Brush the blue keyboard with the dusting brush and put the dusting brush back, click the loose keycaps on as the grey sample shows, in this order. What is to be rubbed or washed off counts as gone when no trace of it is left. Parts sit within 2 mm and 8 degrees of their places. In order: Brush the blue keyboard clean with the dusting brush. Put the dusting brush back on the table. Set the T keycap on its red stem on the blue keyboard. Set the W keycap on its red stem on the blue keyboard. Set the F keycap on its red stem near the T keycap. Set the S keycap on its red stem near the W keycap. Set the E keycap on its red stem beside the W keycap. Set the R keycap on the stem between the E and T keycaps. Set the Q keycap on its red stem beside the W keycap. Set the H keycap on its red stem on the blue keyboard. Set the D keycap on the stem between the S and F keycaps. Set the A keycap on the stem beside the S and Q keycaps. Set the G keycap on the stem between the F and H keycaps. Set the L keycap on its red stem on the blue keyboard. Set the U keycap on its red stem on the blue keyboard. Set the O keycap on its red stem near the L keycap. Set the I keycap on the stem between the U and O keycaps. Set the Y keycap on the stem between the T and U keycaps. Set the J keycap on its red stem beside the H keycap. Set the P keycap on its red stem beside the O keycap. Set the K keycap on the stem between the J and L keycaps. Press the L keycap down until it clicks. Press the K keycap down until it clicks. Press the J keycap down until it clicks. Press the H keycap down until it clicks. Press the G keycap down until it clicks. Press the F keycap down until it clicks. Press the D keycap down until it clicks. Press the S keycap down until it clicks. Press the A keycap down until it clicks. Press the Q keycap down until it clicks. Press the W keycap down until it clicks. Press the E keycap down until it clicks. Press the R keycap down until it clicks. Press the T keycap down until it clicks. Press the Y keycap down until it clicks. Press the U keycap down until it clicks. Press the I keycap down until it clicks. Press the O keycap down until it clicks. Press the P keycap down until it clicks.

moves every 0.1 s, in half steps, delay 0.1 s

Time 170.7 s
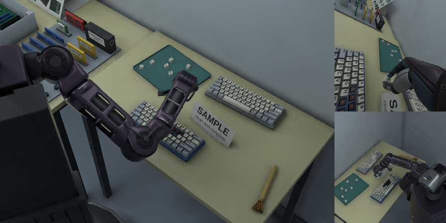C550 R503787502501600500470501596004t513528604i513552605m506537555r492535548l482534544e475743426

R487554407500418502500e519458484
R491566428500438500500e522466498
R494560454498460500500e515484509
R496540476498480500500e509496511
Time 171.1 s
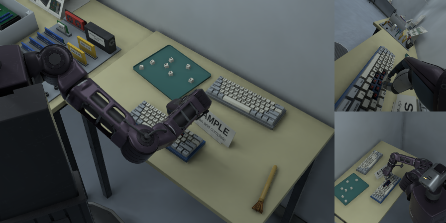C550 R502796487500600501430500572004t513528604i513552605m506537555r492535548l482534544e478738423

R497520492
hold
hold
hold
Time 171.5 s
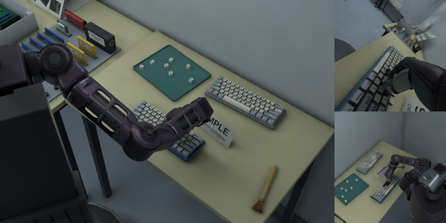C550 R501802484500600500424500565004t513528604i513552605m506537555r492535548l482534544e479737425

R498502502500502500500
R500504502500506500500
R500506502
R500508500500504498500
R498508500
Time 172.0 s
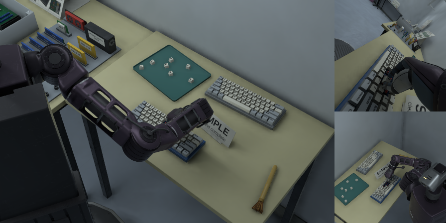C550 R502803484500600500426500567004t513528604i513552605m506537555r492535548l482534544e478738425

R498506500500502500500
hold
hold
Rt501505499i501495499
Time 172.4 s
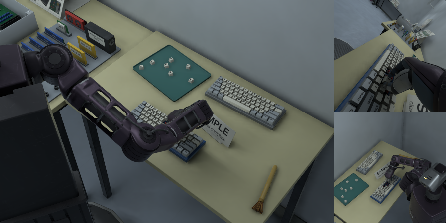C550 R502804484500600500427500568004t513528604i513552605m506537555r492535548l482534544e478739425

Rt500502500i500498500
Rt500499500i500501500
Rt500496500i500503500
hold
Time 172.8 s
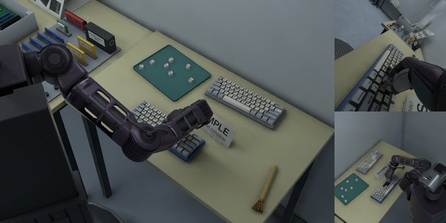C550 R502804484500600500427500568005t513528604i513554605m506537555r492535548l482534544e478739425

hold
Ri500499500
hold
R496498502
R496494504t500498500
R495486509500504500500t500498500
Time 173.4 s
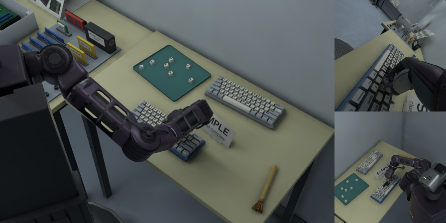C550 R502804484500600500427500568008t512525604i513554605m506537555r492535548l482534544e478739425

R491476529500516500500i500501500m500501503r500499503l500500502
R485472556500528500500t500499500m500500504r500499504l500499503
R476476591500544500500r500499502l500499502e495524514
R469482619500558500500r500500502l501498503e485554532
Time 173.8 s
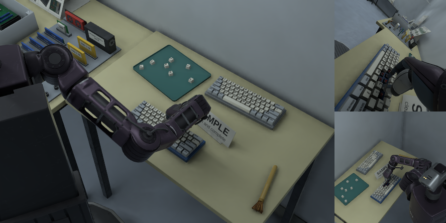C550 R500800491500600500436500577011t512523604i513555605m506537558r492534551l482534546e478739426

R466490636500568500500m500500502e480570548
R465494640500572500500r500500502e488562561
R463498642500572498500i499501500r500500502l500500501e493558575
R463498644500572498500m499500502e496552591
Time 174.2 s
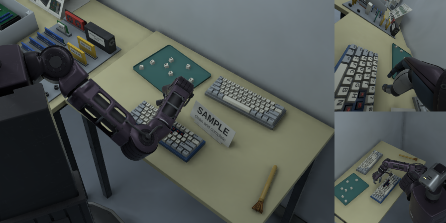C550 R494798517499600499477501597011t512523604i513556605m506537560r492534553l483532548e476752437

R463500642502572500500r500500502
R463500642502572500500l500501501
R463500642500572498500m500500501
R465500642500572498500
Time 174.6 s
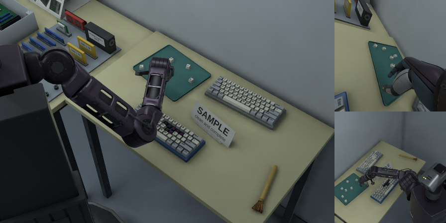C550 R487798545499600500525501597011t512523604i512557605m505537561r492534555l482532549e471763461

R465502640500572498500
R464506636500570498500
R468512613500558498500
R474518587500544498500e428494609
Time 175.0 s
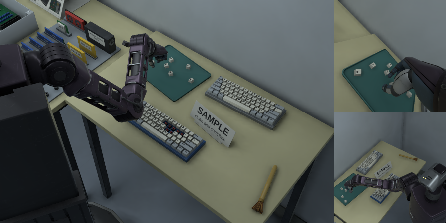C550 R481799572499600500567501574011t512523604i512557605m505537562r492534556l482533550e457767491

R485518550500526498500
R490514521500512498500
R496510502
hold
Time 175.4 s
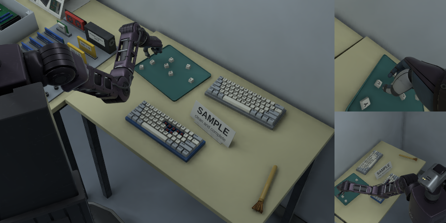C550 R479802582499600500578500562011t512523604i512557605m505537562r492534556l482533550e451766499

hold
hold
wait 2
R500498498
R500498496
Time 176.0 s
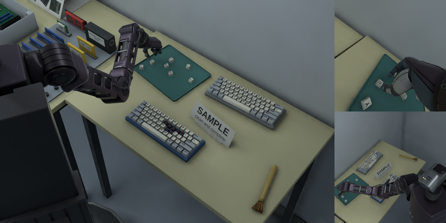C550 R478803582500600500578500562011t512523604i512557605m505537562r492534556l482533550e450766499

hold
hold
hold
R498512502
R498526502500502500500
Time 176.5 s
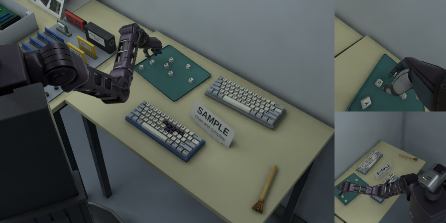C550 R479803581500600500578500562011t512523604i512557605m505537562r492534556l482533550e450766499

R496534502
R496536500500502500500
R498530500
R498520498
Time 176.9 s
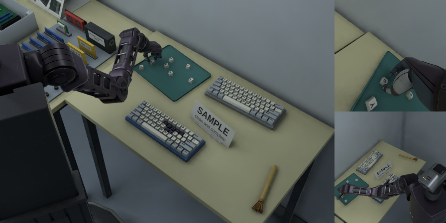C550 R478810582500600500579501562011t512523604i512557605m505537562r492534556l482533550e449767500

R498508498
R498502498
hold
hold
Rt500504500i500495500
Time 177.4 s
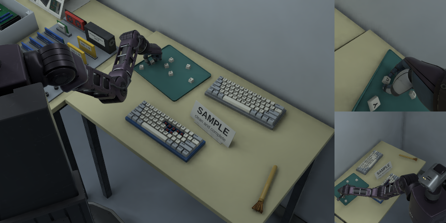C550 R478811582500600500579500561011t512523604i512557605m505537562r492534556l482533550e448767500

hold
Rt500504500i501494500
Rt500501500i500497499
Rt501505499i501493498m500500499r500500499l500500499
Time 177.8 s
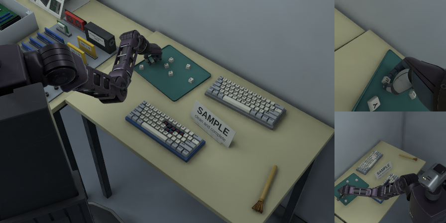C550 R478811582500600500579500561006t512526604i513552606m505537562r492534556l482533550e448767500

Rt501507498i501492498m500500497r500500497l500500498
R500496498t501508498
R500490498m500500497r500500498l501500498
R499476494500502500500m500500497r500500498l501500498
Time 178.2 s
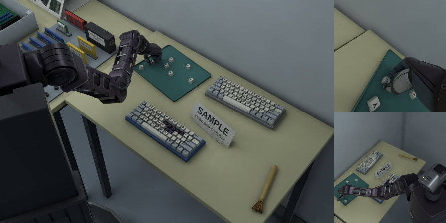C550 R478811582500600500579500561004t513527604i513551605m505537559r492534553l482533548e448767500

R501462486500506500500r500500498
R504456474500512500500m500500497r500500498l500500498
R506460461500518500500
R508462457502520500500m500500498r499500498l500501499e437524496
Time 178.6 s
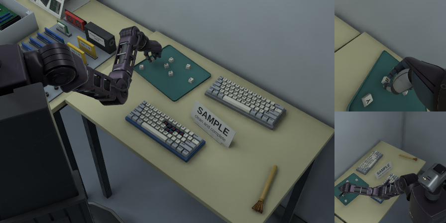C550 R479803578499600500583500556004t513527604i513551606m505537555r492534551l482533545e449768497

R509468449500522500500e385530513
R513478420498536500500e355524520
R519486386496550498500e365512513
R525494363498560498500r500501499l500501499e378500509
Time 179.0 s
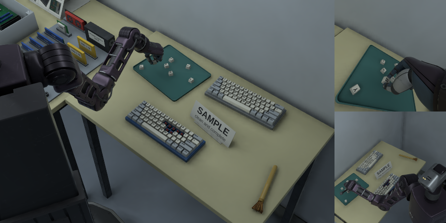C550 R482798563499600501594501535004t513527604i513551606m505537554r491534549l482534545e425773499

R526498353496564498500e408496503
R526502353496566500500e438496498
R527500355496566498500e460496498
R527500357498564498500e470492505
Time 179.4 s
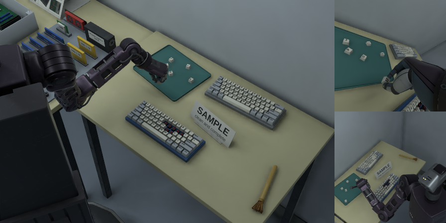C550 R488798534499600501600501492004t513527604i513551606m505537554r491535549l482535544e411772498

R529500357498564498500e479488516
R529502361498564500500e488476539
R527504363498562500500e500464560
R521510386498552500500e508460564
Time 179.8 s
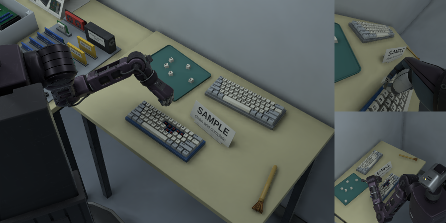C550 R494798506500600502587501451004t513527604i513551606m505537554r491535549l482535544e408768505

R514518414498540500500e517466553
R507518449498524500500e513476537
R502516476498512498500e508484523
R499508494e501492512
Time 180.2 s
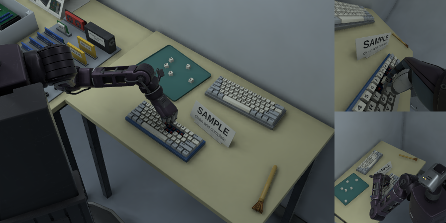C550 R496802494500600501576501435004t513527604i513551606m505537554r491535549l482535544e410763512

hold
R498500500498500500500
hold
hold
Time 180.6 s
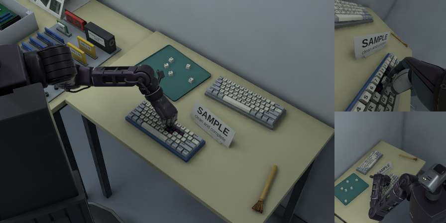C550 R496802494500600500576500435004t513527604i513551606m505537554r491535549l482535544e410763513

R500502498500502500500e505494508
R500506498500504500500e505488514
R500510498500504500500e505488516
R498510500e503490514
